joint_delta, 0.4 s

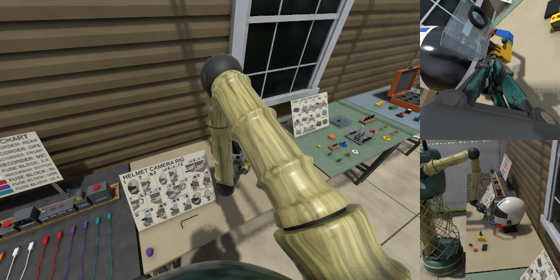R joints 111 -6 -1 120 42 77 -101, 704 -339 979, 74 -61 -29, -42 -9 -90, 6. Torso joints 826. Base. Head -15 40. Camera 133 -22 1684, 74 -20 -64, -26 -97 0

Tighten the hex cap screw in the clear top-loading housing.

R462508502485487608604494
